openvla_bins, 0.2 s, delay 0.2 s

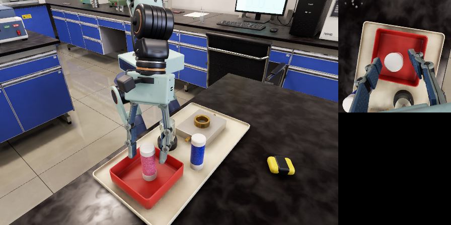R -51 91 500, -6 96 25, -97 -12 22, 63. Camera 445, -1 -83 -55

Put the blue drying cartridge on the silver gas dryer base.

142 106 123 126 123 126 130
